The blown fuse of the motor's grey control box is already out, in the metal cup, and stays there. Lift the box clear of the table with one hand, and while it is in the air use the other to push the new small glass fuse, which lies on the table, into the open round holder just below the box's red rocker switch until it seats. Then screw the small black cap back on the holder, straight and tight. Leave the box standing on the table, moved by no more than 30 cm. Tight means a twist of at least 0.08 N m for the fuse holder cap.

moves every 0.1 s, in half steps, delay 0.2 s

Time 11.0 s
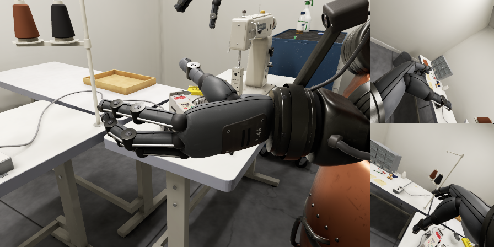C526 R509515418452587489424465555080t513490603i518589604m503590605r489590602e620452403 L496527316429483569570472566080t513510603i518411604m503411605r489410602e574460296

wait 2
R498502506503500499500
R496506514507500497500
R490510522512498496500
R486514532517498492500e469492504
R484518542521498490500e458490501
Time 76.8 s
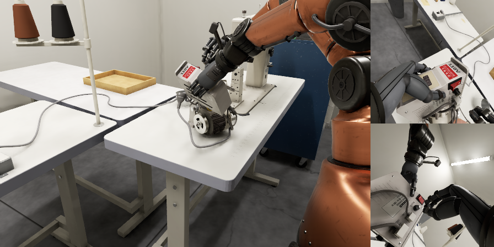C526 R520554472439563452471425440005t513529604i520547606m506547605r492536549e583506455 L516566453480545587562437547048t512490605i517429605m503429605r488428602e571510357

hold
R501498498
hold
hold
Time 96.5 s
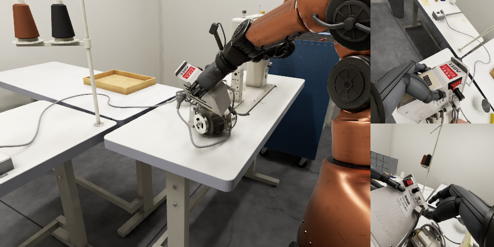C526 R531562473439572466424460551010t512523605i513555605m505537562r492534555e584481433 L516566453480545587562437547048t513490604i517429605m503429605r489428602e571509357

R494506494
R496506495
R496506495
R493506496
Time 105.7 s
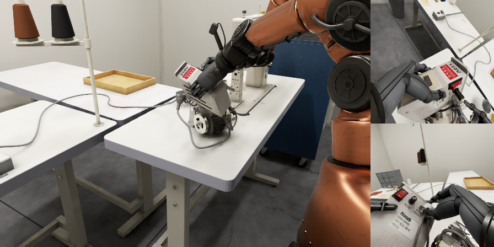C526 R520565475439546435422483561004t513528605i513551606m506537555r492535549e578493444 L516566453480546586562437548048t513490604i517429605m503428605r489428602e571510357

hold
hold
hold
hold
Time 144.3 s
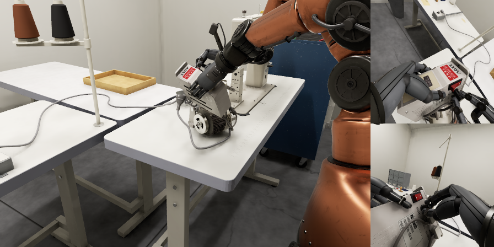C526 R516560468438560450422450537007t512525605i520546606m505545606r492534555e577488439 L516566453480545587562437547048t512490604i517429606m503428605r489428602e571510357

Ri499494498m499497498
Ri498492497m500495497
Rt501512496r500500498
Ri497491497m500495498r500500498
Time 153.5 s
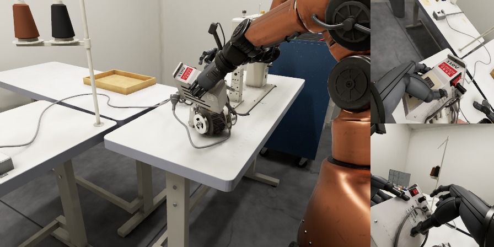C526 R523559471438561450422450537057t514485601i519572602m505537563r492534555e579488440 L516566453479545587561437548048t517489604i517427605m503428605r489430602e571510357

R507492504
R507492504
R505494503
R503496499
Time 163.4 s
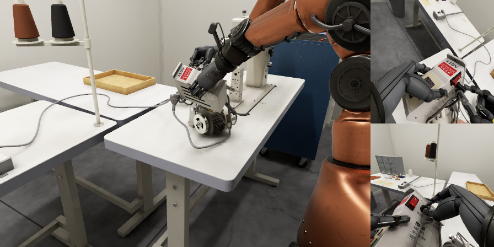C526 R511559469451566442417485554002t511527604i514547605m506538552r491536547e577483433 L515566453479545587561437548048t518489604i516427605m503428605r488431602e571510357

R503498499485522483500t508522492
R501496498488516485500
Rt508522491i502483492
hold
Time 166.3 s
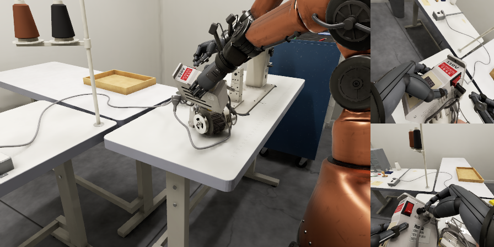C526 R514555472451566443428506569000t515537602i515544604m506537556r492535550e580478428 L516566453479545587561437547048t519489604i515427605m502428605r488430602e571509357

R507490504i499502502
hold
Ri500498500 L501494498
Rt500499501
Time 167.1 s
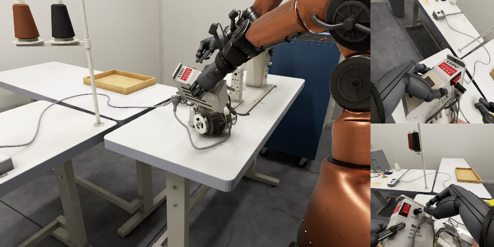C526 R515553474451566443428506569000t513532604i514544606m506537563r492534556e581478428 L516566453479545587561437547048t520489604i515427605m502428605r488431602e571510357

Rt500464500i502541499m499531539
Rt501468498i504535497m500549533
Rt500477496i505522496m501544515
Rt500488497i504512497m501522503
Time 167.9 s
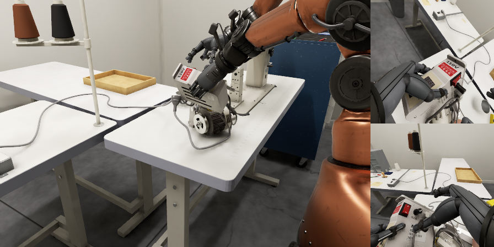C526 R515553474451566443428506569080t513490603i520588605m505588605r492534556e581478428 L516566453479545587561437547048t519489604i515427605m502428605r488430602e571510357

R501498498506492506500t500516501i500487500m500488500
R501500498508488510500t500512500i500489500m500488500
R502500497512482515500t500513500i500489500m500488500
R502500497515478517500t500514500i500488500m500488500
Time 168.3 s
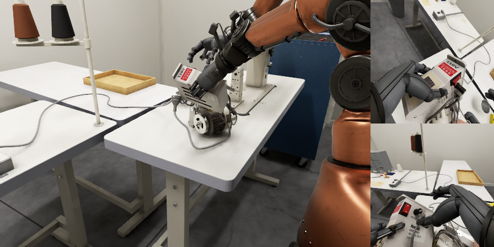C526 R515553474451565442424500565056t513506605i520575605m505575605r492534556e580479429 L516566453479545587561437547048t519489604i515427605m502428605r488430602e571510357

R501500496517478518500t500513500i500488500m500488500
R501500496517478518500t500510500i500488500m500488500 Lt503458484r501507499
R502500497517476518500t500501500i500498500m500498500
R502500497516476520500t501508498i500495499m500496499r500500498
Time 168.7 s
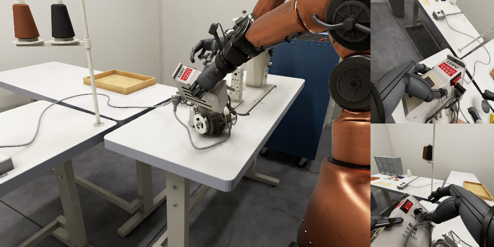C526 R515553473452566442415483550028t513520605i520561605m505560605r492534556e578483433 L516566453479545587561437547048t519489604i515427605m502428605r488430602e571510357

R501500498516476520500t500501500i500498500m500499500r499500500
R501502496515478517500t501509498i500493499m500494499r500500499
R501502496513480516500t500499500i500498500m500497500r500500501
R499500494510484514500t500505499i500498499m500497499r501500500
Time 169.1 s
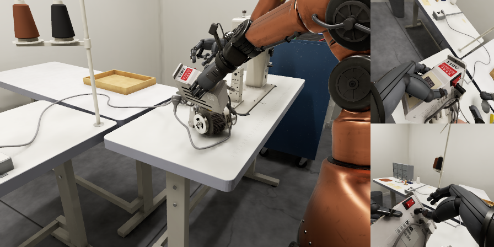C526 R515554473453566441412466532019t513524604i520556605m505557605r491534555e576487438 L516566453479545587561437547048t518489604i515427605m502428605r488430602e571510357

R499502494506490509500t499496501i500501501m500501501r500500501
R497504493505496503500t500505499i500497499m500498499r500500499
R498504492502498501500t501511497i499494499m500494498r500500497
R498504492t500498500i500501500m500500501r499500500
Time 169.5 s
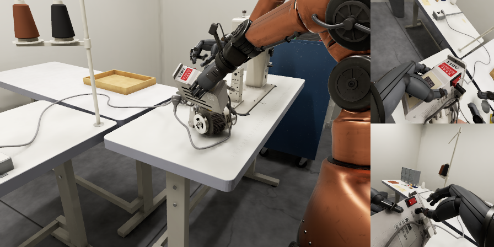C526 R515555472453566441412458523016t513526604i520555605m505555605r492534555e575490440 L516566453479545587561437547048t518489604i515427605m502428605r488430602e571510357

R497504493t499494501m500502501r500500501
R497504493t499491502i501504501
R497502493
R499502494
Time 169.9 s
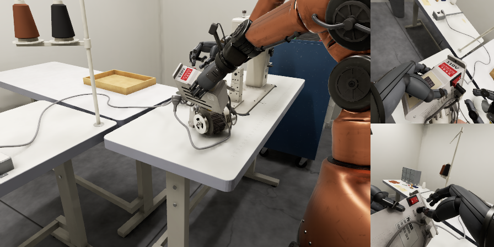C526 R514556471453566441412458522017t513525604i520555605m505554605r492534555e575490440 L516566453479545587561437547048t518489604i515427605m502428605r488430602e571510357

hold
R499500497
hold
hold
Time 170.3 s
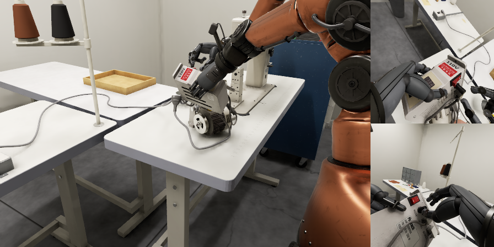C526 R513557471453566441412458522019t512524604i520555605m505555605r492534555e574490440 L516566453479545587561437547048t518489604i515427605m502428605r488430602e571510357

hold
R502500497
R502504497501502503500
R499506497499504504500
R496508495498504503500
R496508492
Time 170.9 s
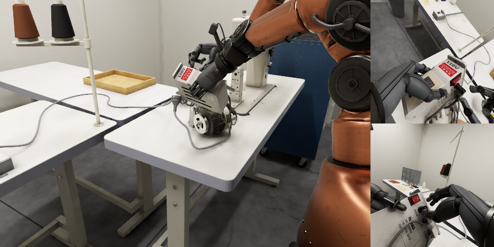C526 R513558470452565441413457523019t512524604i520555605m505555605r492534555e574490441 L516566453479545587561437547048t518489604i515427605m502428605r488430602e571510357

R497508491501500503500
R497506491
R497504493
hold
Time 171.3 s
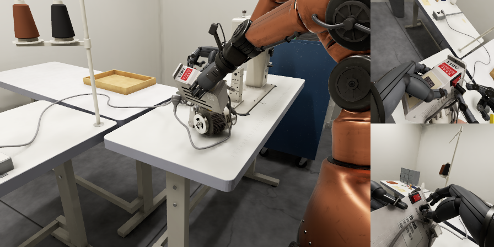C526 R512560469450564442414455524019t512524604i520555605m505555605r492534555e574491441 L516566453479545587561437547048t518489604i515427605m502428605r488430602e571510357

hold
hold
Rt500504500i500496500m500496500
hold
Ri500495500m500496500
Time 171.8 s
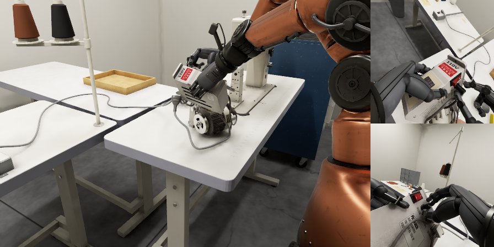C526 R511560469450564442414455524018t512524604i520555605m505554605r492534555e573491441 L516566453479545587561437547048t518489604i515427605m502428605r488430602e571510357

Rt500504500i500495500m500495500
Rt500499500i500495500
Rt500498500i500495500m500495500
Ri500499500m500495500
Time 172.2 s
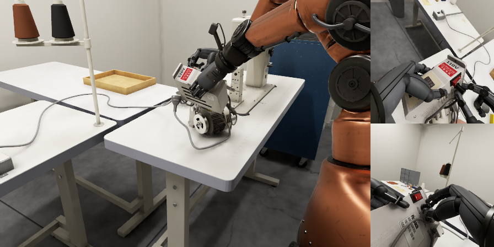C526 R512560469450564442414455524009t513527604i520549605m505548605r492534555e573491441 L516566453479545587561437547048t518489604i515427605m502428605r488430602e571510357

Rm500495500
Rt500503499i499498499m500500499
Rt501508498i499495498m500498498r500500499
Rt501509498r500500497
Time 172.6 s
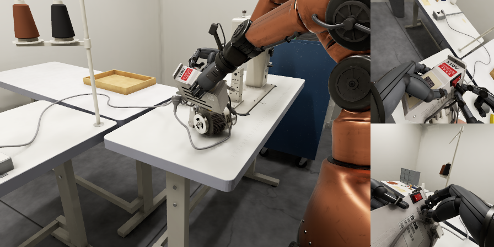C526 R511560469450564442414455524009t512525604i520547605m505545606r492534555e573491441 L516566453479545587561437547048t518489604i515427605m502428605r488430602e571510357

Rt501509498i499495498m500497498
hold
Rt500509498i499494499m500496499r500500498
Rm500496499r500500498
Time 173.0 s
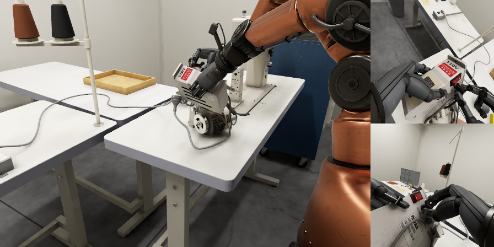C526 R511560469450564441414455524006t513527604i520546605m505545604r492534552e573491441 L516566453479545587561437547048t518489604i515427605m502428605r488430602e571510357

Ri499494498r500500498
Ri498494497r500500498
Rt501510497m499496498r500500498
Rr500500498
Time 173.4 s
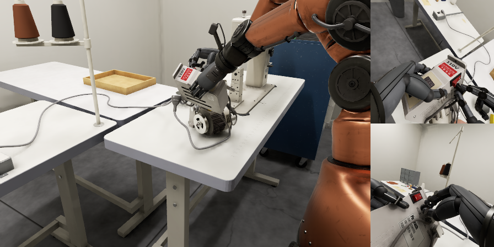C526 R511560469450564442414455524005t513527604i520546605m506544605r492534550e573491441 L516566453479545587561437547048t518489604i515427605m502428605r488430602e571510357

Rr500501498
Rt501511497
hold
Ri499493498m500496498r500501499
Rt501511496
Ri498493497
Rt501514495i497492497m500495497
Rt502522491i497488495m499491495
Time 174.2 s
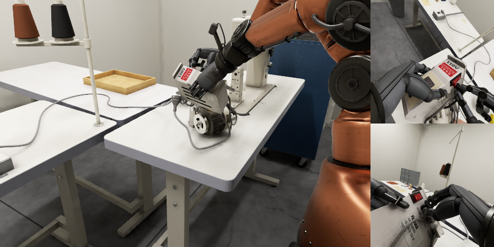C526 R512560469450564442414455524005t513528604i520546605m505544605r492536547e573491441 L516566453479545587561437547048t518489604i515427605m502428605r488430602e571510357

Rt502524490i497487494m499490494
Rt502525489i497485493m499489494r500501500
hold
Ri494482492m501498500
Rt503519491i494490496m501497499
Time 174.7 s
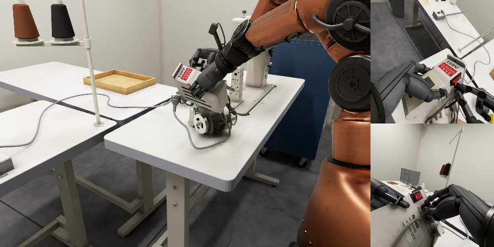C526 R512560468450564441414455524000t513532603i523544605m503537601r492536547e573491441 L515566453479545587561437547048t519489604i515427605m502428605r488430602e571510357

hold
Ri498496498m500495497 Lt499459484i502531494m502517497r500507499
Rt502515493i498495498m499494497
Ri498494498
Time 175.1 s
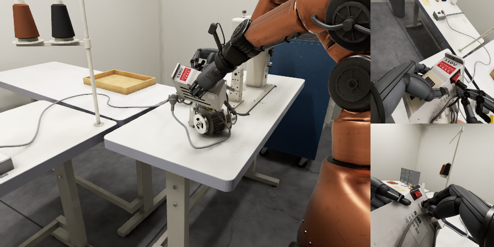C526 R512560469450564442414455524000t514540600i519536602m505537602r492536547e574491441 L515566453479545587561437548048t522488604i515426605m502429605r488432602e571510357

Ri499493497
Rt503516492i499492496 Lt498459484
Rm499494497
Rt502517491m499492496
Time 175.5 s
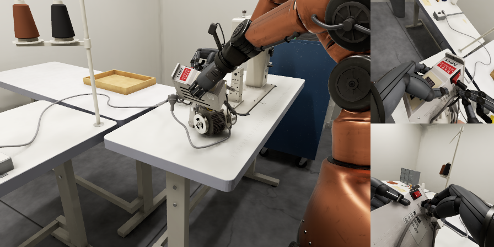C526 R512560469450564442414455524000t513540601i519536603m505536602r492536547e574491441 L515566453479545587561437548048t521488604i516426605m503428606r488431602e571510357

R499496497
R502496497 Lt497459484m501518496
R506494499i497492496
R510492499
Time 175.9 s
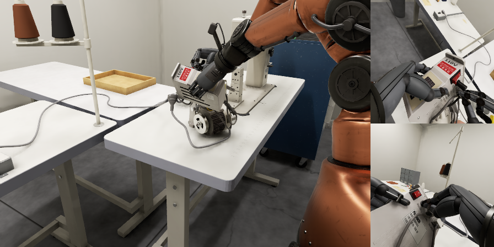C526 R512560469450564442414455524000t513540601i519536603m505536602r492536547e574491441 L515566453479545587561437548048t521488604i516426605m503428606r488431602e571510357

R511490502
R508486505
R505484511t502515493m499494497
R502488508t502514493i498494497m500496497
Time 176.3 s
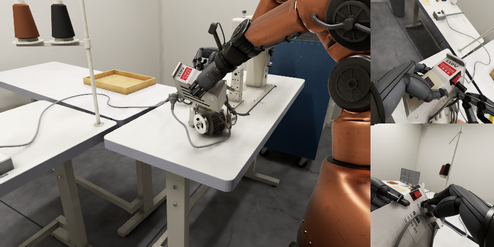C526 R514559469450564442414455524000t513540601i519537603m504536602r492536547e574491441 L515566453479545587561436548048t518488604i516427605m503428606r488430602e571510357

R501492506t502515493m499495497 Lt503458484r501508499
Rt502516492i497493496m499495496
Rt503516491m500494496
R501498498t501513493i496494497m499496497 Lt507458484i500529494r500508500
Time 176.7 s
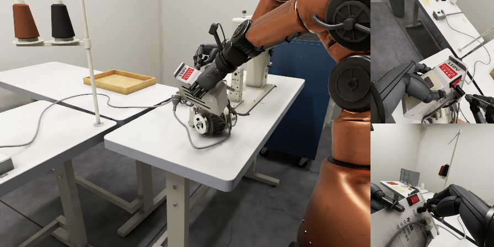C526 R514557471450564441414455524000t513542601i520537604m504536602r492536547e575491441 L516566453479545587561437547049t514489604i517427605m504427605r488428602e571510357

L502494497
Rm500498499r499500499
R504498498t500504498i499496499m500503503r499501498
Rt500496501i502501500m500507505
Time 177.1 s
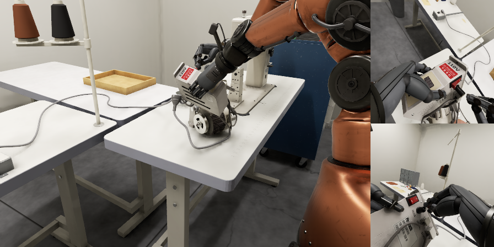C526 R514557471450564442414455524000t513543601i519539604m504533599r492536547e575491441 L516566453479545587561437547049t515489604i517427605m504427605r488428602e571509357

Rt500493502i502502501m499508506r500500501 Lt507458483
Rr500499503
Rt498494501i501502501r501498504
hold
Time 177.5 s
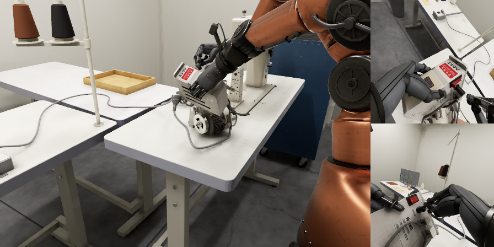C526 R514557471450564442414455524000t513542601i521540605m504533600r491537546e575491441 L516566453479545587561437547049t516489604i517427605m504428605r488429602e571509357

Rr500499502
Rt497494501i501501500 Lt507458483i500530494
Rt497493501i502503501m498509505r500500501
Rt497488502i502508502m498514506r500499503
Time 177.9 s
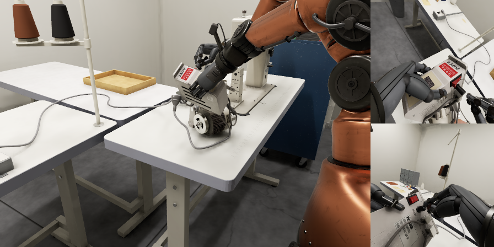C526 R514557471450564442414455524000t513541600i521540605m504532600r492535550e575491441 L516566453479545587561437547049t517489604i517427605m504428605r488429602e571509357

Rt496482502i502515503m499521506r500499504
Rt496481502i501513502m499521505r500499505
Rt498488502i500511501
Rt500495501i500510500 Lr501508499
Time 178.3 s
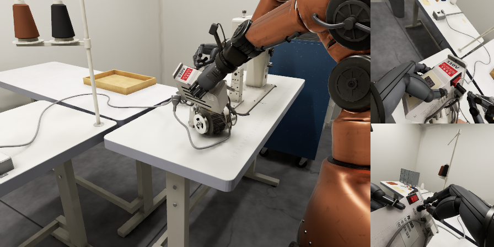C526 R514557471450564442414455524004t511530602i522547607m503547605r491534553e575491441 L516566453479545587561437547048t519489604i517427605m504428605r488430602e571509357

Rt501499501i500508500m501502500
Rt502501501i500506499
Rm501500500
Ri499503499m501500500
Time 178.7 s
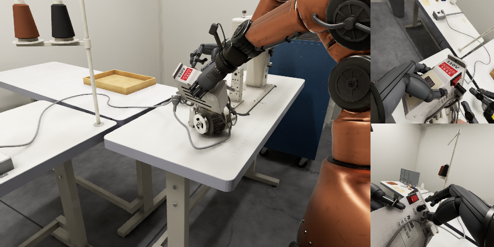C526 R514557471450564442414455524020t510522603i522555608m503555606r492534556e575491441 L516566453479545587561437547048t519489604i517427605m504428605r488430602e571509357

Ri499499498
Rt501500501
Rt501501501i499497498m501500500
hold
hold
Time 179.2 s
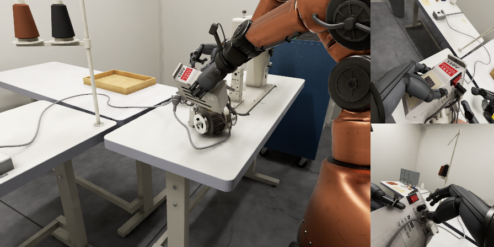C526 R514557471450564442414455524018t512524604i520555605m505555606r492534556e575491441 L516566453479545587561437547048t519489604i517427605m504428605r488430602e571509357

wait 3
R501500498494496501500
R500502500488492504500
R497504501480488508500
R496502499475484510500
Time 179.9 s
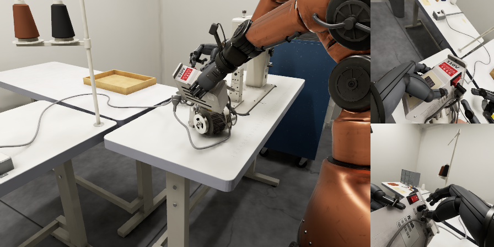C526 R514557471451561437414455524018t512524604i520555605m505555606r492534556e574493443 L516566453479545587561437547048t519489604i517427605m504428605r488430602e571509357

R497502498473482509500
R498504496476482508500
R496506495484488506500
R494506494491494503500 Lt503458484m500518497
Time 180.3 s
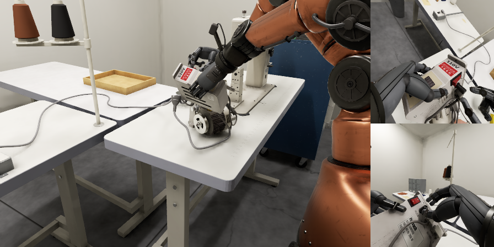C526 R513558471457545421414454521018t512524604i520555605m505555606r492534556e571502449 L516566453479545587561437547048t519489604i517427605m504428605r488430602e571509357

R496506492
R495506489
R497504491
R497502493
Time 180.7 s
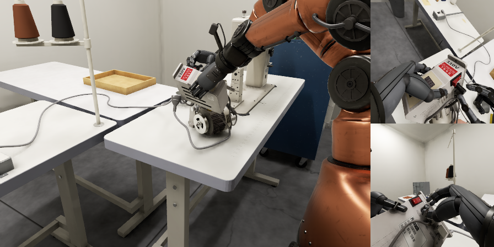C526 R512560469459541418414454521018t512524604i520555605m505555606r492534556e570505451 L516566453479545587561437547048t518489604i516427605m503428606r488430602e571509357

hold
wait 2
Rt500505500i500496500m500494500
hold
Ri500496500m500494499
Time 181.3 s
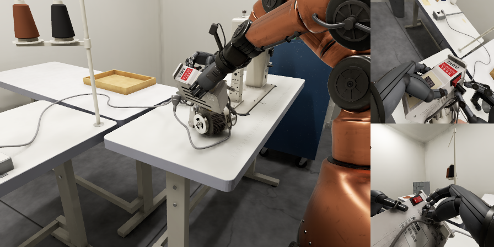C526 R511560469459541418414454521018t512524604i520555605m505555606r492534556e570505450 L516566453479545587561437547048t518489604i516427605m503428606r488430602e571509357

Rt500499500i500496500m500494499
Ri500496500m500494500
Ri500495500
Ri500495500m500501500
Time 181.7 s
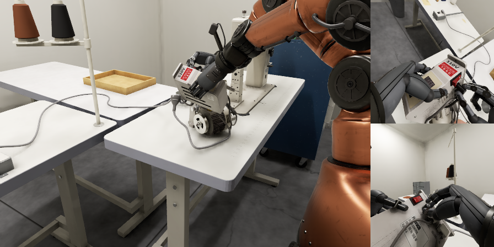C526 R512560469459541418414454521010t513527605i520550605m505548605r492534556e570505450 L516566453479545587561437547048t519489604i516427605m503428606r488430602e571509357

Ri500495500
Rt500504499i500498500m500498499
Rt501511497i499497498m499494498r500500499
Rt501514496i498496497m499492497r500500497
